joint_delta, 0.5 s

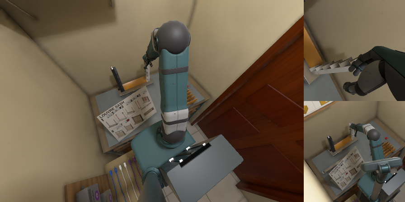R joints 18 26 109 1 -35, 624 -190 1115, 9 -39 -92, 99 16 3, 26, tips 15 26 125, 23 67 125, 6 67 125. Torso joints 759. Base. Camera -2 140 1695, 45 -25 -86, -49 -87 0

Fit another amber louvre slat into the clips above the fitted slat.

R602534671278387488t501508499i500493500m500493499 B500500500
